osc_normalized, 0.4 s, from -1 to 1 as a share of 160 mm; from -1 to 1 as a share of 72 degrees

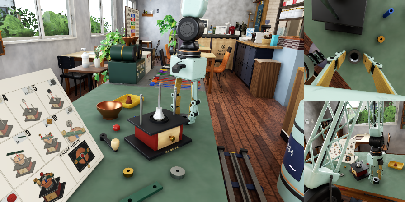R 511 -137 38, 0 0 -100, 75 -66 0, 75. Camera 503 674 380, 17 -93 -34, -98 -19 2

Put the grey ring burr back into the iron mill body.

[0.000, 0.001, -0.002, 0.001, 0.002, 0.000, 0.60]
